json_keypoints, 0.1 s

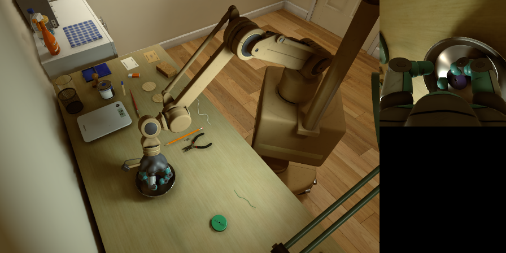R 498 550 789, -19 57 -80, 25 -76 -60, 34, tips 0 -29 108, 23 13 107, -23 13 107. Camera 236 893 1608, 20 -60 -77, -96 -27 -4
{"arm": {"points": [520.0, 481.4, 885.3, 491.1, 570.5, 805.6, 504.4, 529.4, 773.2], "thumb": [0.0, -28.7, 107.9], "index": [23.1, 13.3, 107.1], "middle": [-23.2, 13.4, 107.4]}}

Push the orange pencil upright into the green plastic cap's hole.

{"arm": {"points": [519.6, 480.8, 890.7, 488.4, 576.9, 816.6, 506.1, 522.1, 773.2], "thumb": [0.0, -36.4, 111.1], "index": [32.1, 18.3, 112.1], "middle": [-32.2, 18.4, 112.4]}}
